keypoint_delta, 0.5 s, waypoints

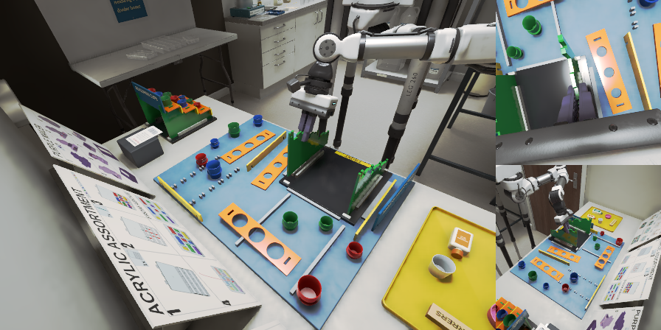R 118 400 565, -26 93 -26, -71 0 70, 5. Base. Camera 554, -6 66 75, 100 9 0

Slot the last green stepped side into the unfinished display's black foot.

R501515500494498501501498495 B500500500
